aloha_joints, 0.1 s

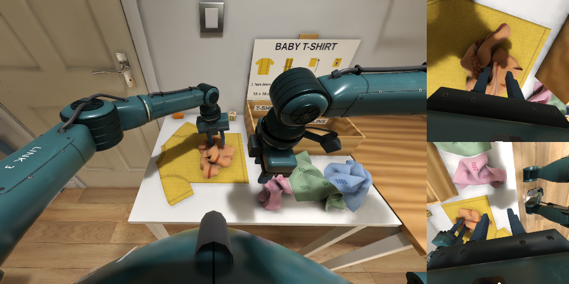R joints 101 40 -92 131 91 -89 1, 339 -114 971, 14 0 -99, -99 1 -14, 40. L joints 82 4 -96 51 95 -73 -134, 568 -15 834, 0 -17 -98, -1 -98 17, 35. Torso joints 363. Base. Head 0 45. Camera 111 0 1293, 71 0 -71, 0 -100 0
[1.430, 0.062, -1.677, 0.894, 1.655, -1.266, -2.337, 0.32, 1.757, 0.699, -1.609, 2.290, 1.596, -1.545, 0.026, 0.37, 0.363, 0.000, 0.000, 0.000, 0.001, 0.787]

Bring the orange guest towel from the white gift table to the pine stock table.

[1.426, 0.090, -1.667, 0.922, 1.658, -1.254, -2.341, 0.34, 1.757, 0.698, -1.609, 2.289, 1.597, -1.545, 0.026, 0.37, 0.363, 0.000, 0.000, 0.000, 0.002, 0.787]
